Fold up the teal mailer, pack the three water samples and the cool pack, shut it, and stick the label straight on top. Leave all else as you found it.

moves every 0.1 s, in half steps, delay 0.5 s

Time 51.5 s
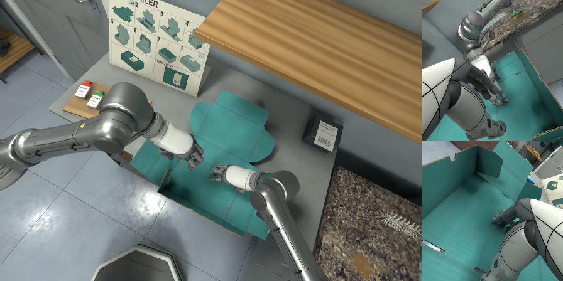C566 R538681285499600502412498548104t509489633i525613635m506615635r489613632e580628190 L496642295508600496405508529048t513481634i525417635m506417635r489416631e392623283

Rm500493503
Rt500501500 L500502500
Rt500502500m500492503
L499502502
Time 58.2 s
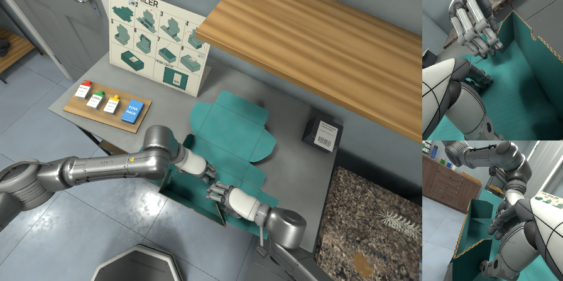C566 R525672269454588512429456555048t514520633i525584635m506584636r489584632e590589183 L507681293503600500403502526104t509508633i525387635m506385635r489387632e400641274

R494470498t500499501 Lm500502502
R499438504500502500500t500499500
R504430501507512498500t500499500 Lm500503503
R505444491515520494500
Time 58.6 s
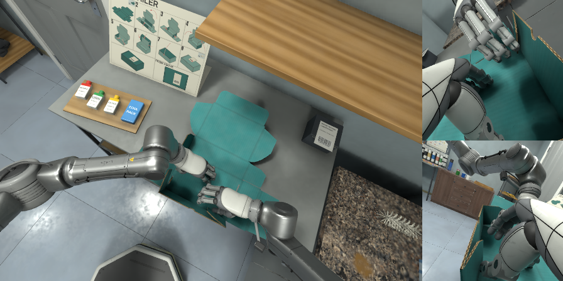C566 R520673266451587502425456549048t514520634i525584635m506584636r489584632e587589191 L507681293503600500403502526104t509508633i525387635m506385635r489387632e400641274

R505462481519526493500
R504474480519528493500 Lm500504502
R500480474519528493500
R496486468516526493500
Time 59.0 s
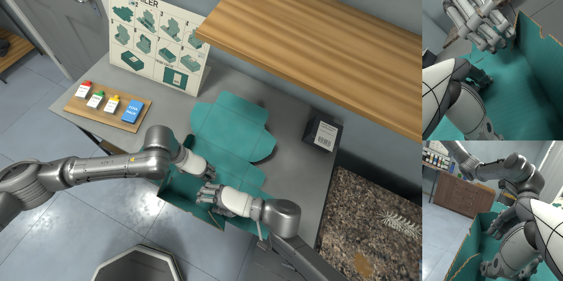C566 R518665266450587502425456549049t513518634i525584635m506584636r489584632e587585191 L507681293502600500403502526104t509508633i525387635m506385635r489387632e400640274

R485496449512518495500 Lm500505503
R472508433508510496500
R473528439
R482546459
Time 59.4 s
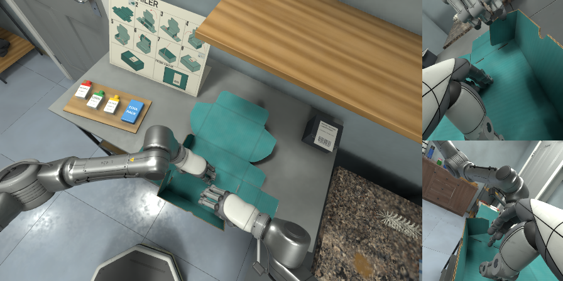C566 R520657263458588522432453557050t513518634i525584635m506584636r489584632e592583174 L507681293502600500403502526104t509508633i525387635m506385635r489387632e400641274

R494550492500500500500 Lm500506502
R505544519
R513522534
R519500539
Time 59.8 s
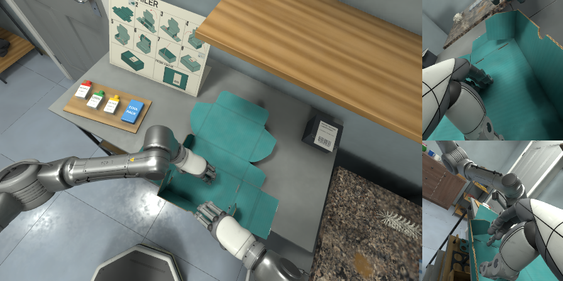C566 R516657252465587534437452561050t513518634i525584635m506584636r489584632e594595154 L507681293503600500403502526104t509508633i525387635m506386635r489387632e400640274

R517492535
R513492529 Lm500506503
R509492523
R509492520t500500499
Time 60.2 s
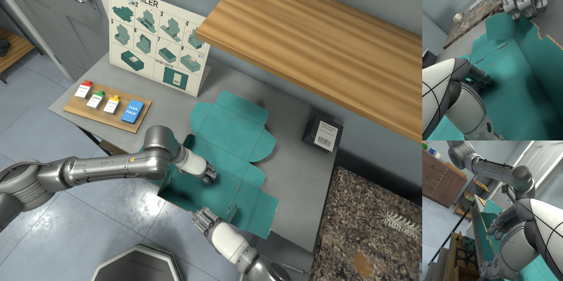C566 R516667251465587534437451561050t513518634i525584635m506584636r489584632e594605151 L507681293503600500404502526104t509508633i525387635m506386635r489387632e400641274

R508464512
R510430500 Lm501507502
R534436512
R565464538
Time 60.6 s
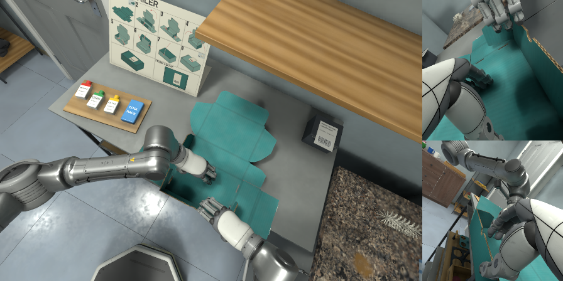C566 R519666258465587534437451561050t513518634i525584635m506584636r489584632e594602157 L507681293503600500404502526104t509508633i525387635m506386635r489387632e400640274

R583486556502504501500
R586498559505508504500
R587506554506510505500
R589510553508512506500e499514523 Lm500508503
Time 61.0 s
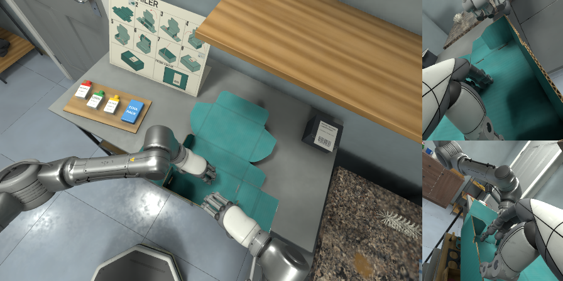C566 R522656260465587534437451561050t513518634i525584635m506584636r489584632e594593159 L507681293503600500403502526104t509508633i525387635m506386635r489387632e400641274

R589512553508514506500
R586514553511516506500
R586518553511518506500
R586520553511518506500
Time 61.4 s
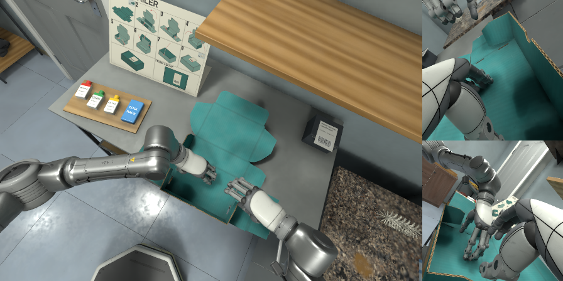C566 R540653272465586537441449562050t513518634i525584635m506584636r489584632e593584164 L507681293502600500403502526104t509508633i525387635m507386635r489387632e400640274

R576526553509514505500
R560536553506512505500
R537546549503510503500 Lm500508503
R515554541503506500500
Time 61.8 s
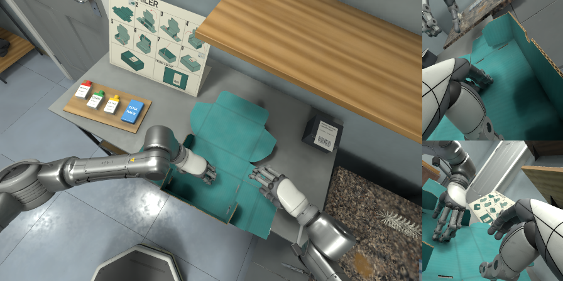C566 R560656283464581546450442564050t513518633i525584635m506584636r489584632e593588169 L507681293503600501403502526104t509508633i525387635m507387635r489387632e400640274

R501542527
R498518512
hold
Lm500509503
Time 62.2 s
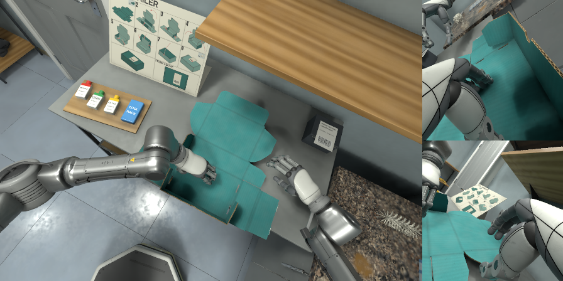C566 R575662295465577554459436565050t513518633i525584635m506584636r489584632e592598177 L507681293503600501403502526104t509508633i525387635m507387635r489387632e400640274

hold
hold
hold
R497500500
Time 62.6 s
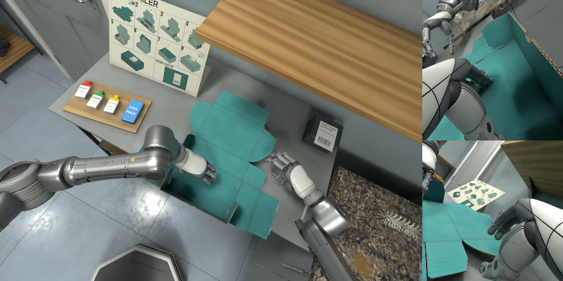C566 R577668299466576555460435565050t513518633i525584635m506584636r489584632e589605183 L507681293503600500403502526104t509508633i525387635m507387635r489387632e400640274

hold
R497500500
Lm500509502
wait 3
R497528516e487518528
R497550529
R495538525
Lm501509503
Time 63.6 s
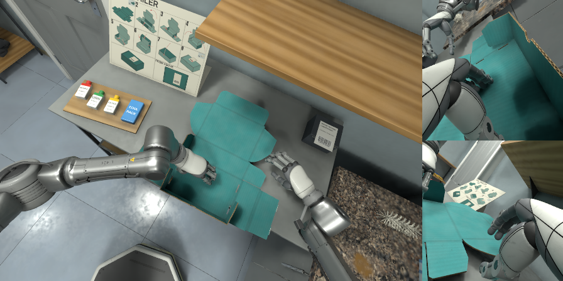C566 R576669299466576555460436565050t513518633i525584635m506584636r489584632e589605183 L507681293503600500404502526104t509508633i525387635m506387635r489387632e400640274

hold
hold
hold
hold
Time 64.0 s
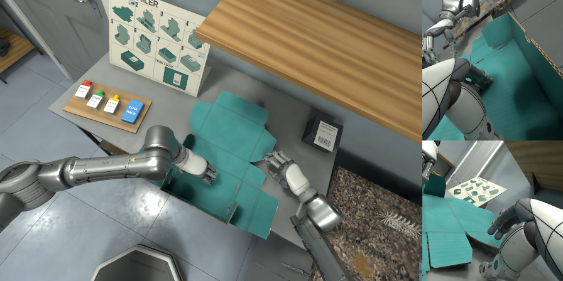C566 R576675303466576555460435565050t513518633i525584635m506584636r489584632e587609188 L507681293502600500404502526104t509508633i525387635m506387635r489387632e400640274

hold
hold
Lm500510503
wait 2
R486502501
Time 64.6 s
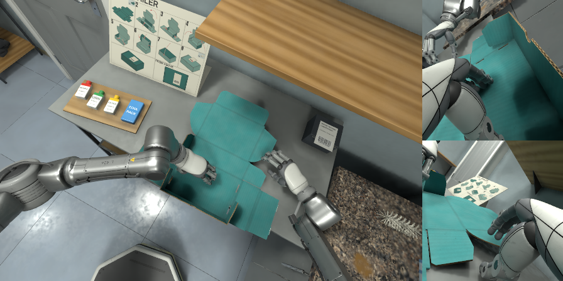C566 R576676303466576555460436565050t513518633i525584635m506584636r489584632e587610189 L507681293503600501403502526104t509508633i525387635m507387635r489387632e400640274

R472502503500498500500
R466502500
R465500495500498500500
R469488487498492496500
R468478479496484492500
R462470477498480490500t500503501 Lm499507503
R457466477498478490500 Lm498505503
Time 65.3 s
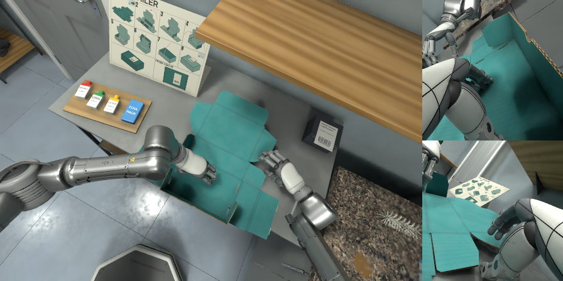C566 R572676304466576555459435565050t513518633i525584635m506584636r489584632e587610189 L507681293503600500404502526104t509508633i525387635m506387635r489387632e400640274

R447464482497478487500t501505501 Lm498503503
R439468489496478486500t501507500 Lm497502502
R434478498496480486500t501507500 Lm497501502
R437486507495484488500 Lm497501502
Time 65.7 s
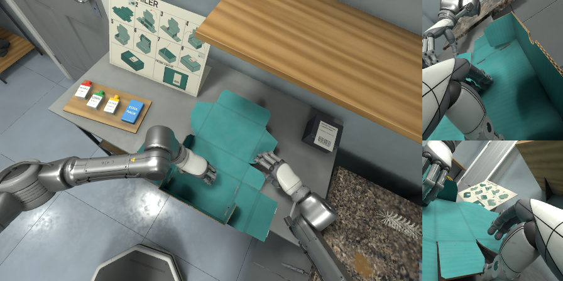C566 R567673300466579551451439562053t513515633i525584635m506584636r489584632e588607187 L507681292503600500404503527102t509507633i525387635m508391635r489387632e400640274

R439496514495490491500 Lm497500502
R445506522495496493500e485494537
R454516524e485508537 Lm496499502
R461524525e484520531 Lm496498502
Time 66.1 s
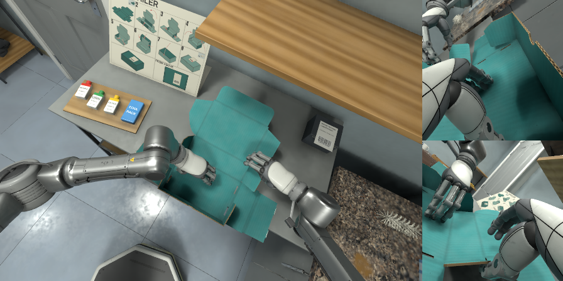C566 R558666297466583545437445554051t513517635i525584635m506584636r489584632e589597188 L507681292503600500404503527101t509507633i525387635m508391636r489387632e400640274

R472526521t500502499
R485522518 Lm496497502
R490520512t500500499
R494514508 Lm496496501
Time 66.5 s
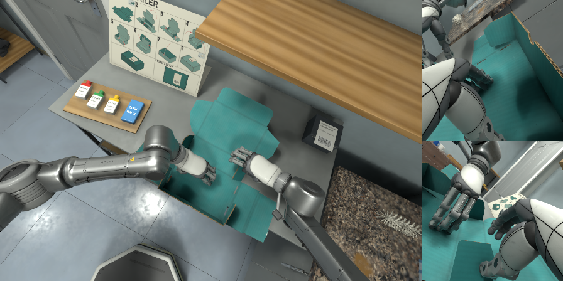C566 R546665299470587539428452551049t513519635i525584635m506584636r489584632e586593194 L507681292503600500404502527101t509506633i525387635m508391636r489387632e400640274

R505496497t500499500 Lm496495501
R516478484498500499500t500498500
R522474479492496494500 Lm495494501
R525480482485492490500
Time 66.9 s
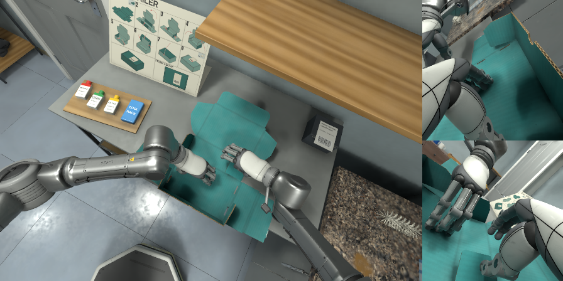C566 R539671304469587538428452551047t514521634i525584635m506584636r489584632e584597199 L507681292503600500404502527101t509506633i525387635m507390636r489387632e400640274

R526488488477490486500t500498501 Lm495494501
R525496492473488485500 Lm495493501
R524498494472486484500
R524498494473486483500 Lm495492501
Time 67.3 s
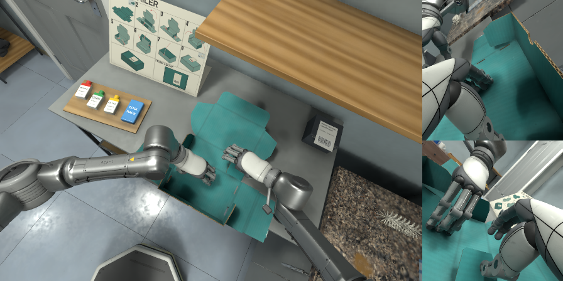C566 R541669302470588537428454551048t514520633i525584635m506584636r489584632e584596198 L507681292502600500404502527101t509506633i525387635m507390635r489387632e400640274

R522498492473486483500e467478546
R522500492470486483500e467494546 Lm495491501
R524500494470486483500e466504547
R522502492474488484500e469506544
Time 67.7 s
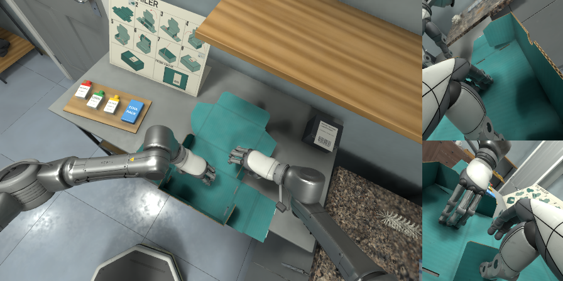C566 R547667299477595521420469551050t513517634i525584635m506584636r489584632e582585203 L507681292502600500404502528101t509506633i525387635m507390635r489387632e400640274

R514500496483492489500e480506525 Lm496492500
Re490506512 Lm496492500
hold
hold
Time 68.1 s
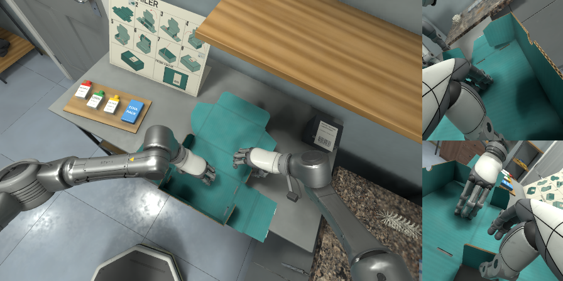C566 R552667296488599499412490547050t513517634i525584635m506584636r489584632e575580212 L506681292502600500404502527101t510505633i525387635m506388636r489387632e400640274

Lm497494500
Lm498495500
hold
Lm498496501
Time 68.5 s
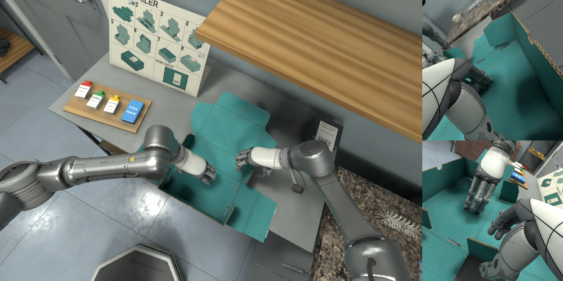C566 R555667295494599489410500543050t513517634i525584635m506584636r489584632e572580217 L506681292502600500404502527102t510505633i525387635m505386635r489387632e400640274

Lm499497501
hold
Lm499498501
hold
Lm499499501
R498502499t501503500i500498500m500497500r500497500
R497502495500502500500t501506500i500495500m500494500r500495500 Lm500500502
R496502489500504500500r500494500
R495502488t501505500i500495500m500494500r500494500e511506486
R496504489500502500500t501504500i500495500m500494500r500494500e511510486 Lm500501502
R496504489500504500500t501504500i500495500m500494500r500494500
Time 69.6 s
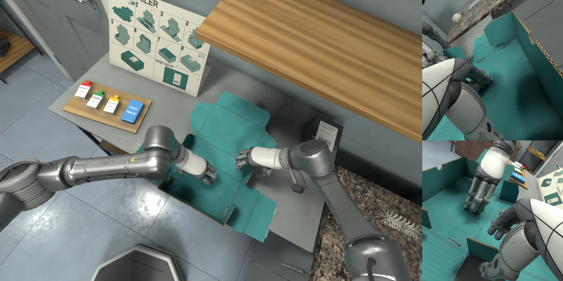C566 R555667295494599489410500543050t513517634i525584635m506584636r489584632e571580217 L507681293502600500404501526103t509506633i525387635m506385635r489387632e400640274

R498502490t501504500i500495500m500494499r500494500
Rt501505500i500495500m500494499r500494500 Lm500501502
R498500499t501505500i500495500m500494500r500494500 Lm500502502
Rt501505500i500495500r500494500
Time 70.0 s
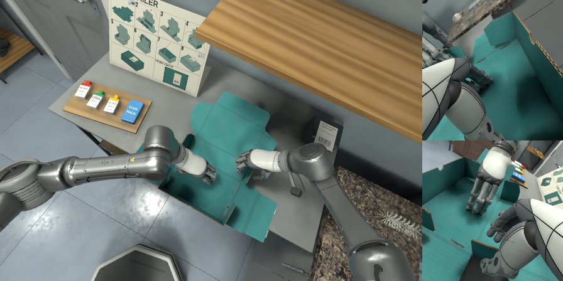C566 R554668293494599489411500545037t514524634i525578635m506576636r489577632e573579215 L507681293502600500403502526103t509506633i525387635m506385635r489387632e400640274

Rt501505500i500495500m500495500r500494500
Rt501505500i500495500m500495500r500494500 Lm500503502
Rt501505500i500495500m500495500r500494500
Rt501505500i500495500m500495500r500494500
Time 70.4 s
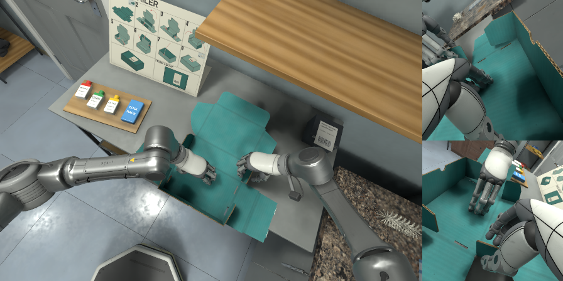C566 R553668291494599489411500546025t515529634i525571635m506569635r489569632e575579212 L507681293502600500403502526103t509506633i525387635m506385635r489387632e400640274

Rt501505500i500495500m500495500r500495499 Lm500504502
Rt501505500i500495500m500495500
Rt500501500i500495500m500496500
Rt500502499i500499499m500499499r500499500 Lm500504502
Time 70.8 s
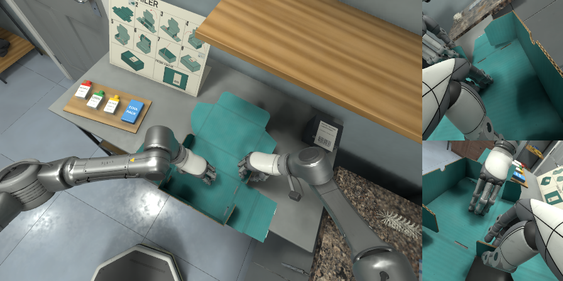C566 R553668291494599489411500546012t516535634i525565635m506562636r489561632e575579212 L507681293502600500403502526103t509506633i525387635m506386635r489387632e400640274

Rt501510497i499496498m500498498r500498499 Lm500505502
Rt502518494i498493497m500496498
Rt502521492i498492496m500494497r500496498
Rt502519493 Lm500505503
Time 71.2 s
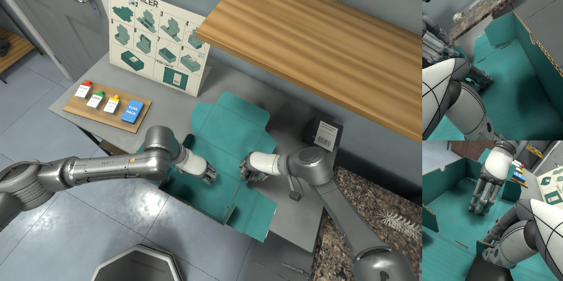C566 R553668291494599489411500546003t517539635i525559636m506557636r489557632e575579212 L507681293502600500403502526104t509506633i525387635m506386635r489387632e400640274

Rt502519493i499492497m499492497
R497500495504500498500t501518493 Lm500506503
R488500483514500493500t501518493
R483502470520502488500t501518493m500493496
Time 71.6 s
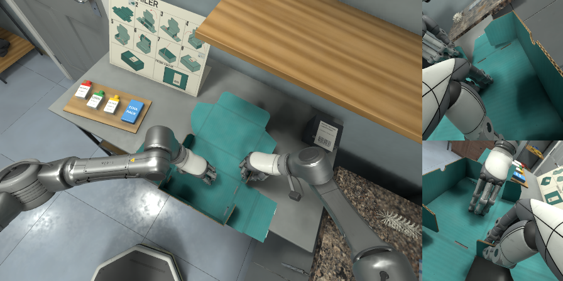C566 R553668291494599489411500546000t517542634i524556635m507557636r489557632e575579212 L507681293502600500403502526104t509507633i525387635m506386635r489387632e400640274

R480506465523502488500t501519493
R480510465525500489500t501519493r500498499 Lm500507502
R480514465525500489500t501519493
R480518465523500488500t501519493m499495498
R481522466522500489500t501519493
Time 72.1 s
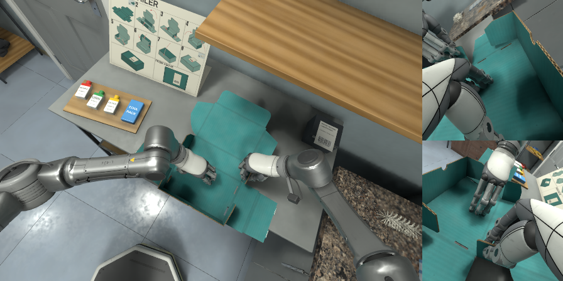C566 R552668290497600494411500546000t517542634i524556634m506556636r489557631e577577209 L507681293502600500403502526104t509507633i525387635m507386635r489387632e400640274

R483526470522500489500t501519493
R488526474520500491500t501519493 Lm500507503
R489526478518500491500t501519493
R491526482515500494500t501519493 Lm500508503
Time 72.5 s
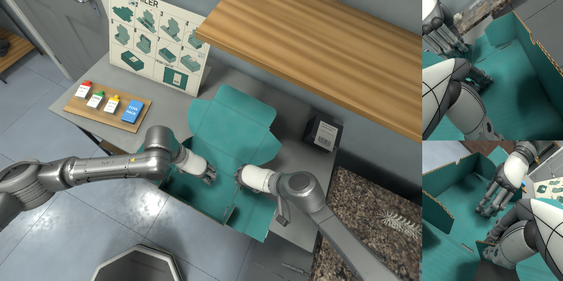C566 R549669284507599513411500546000t517541634i524555634m507556635r489556631e583574197 L507681293502600500403502526104t509507633i525387635m507386635r489387632e400640274

R492524485511500496500t501519493
R496518489t501519493
R498514493500502500500t501519493
Rt501519493
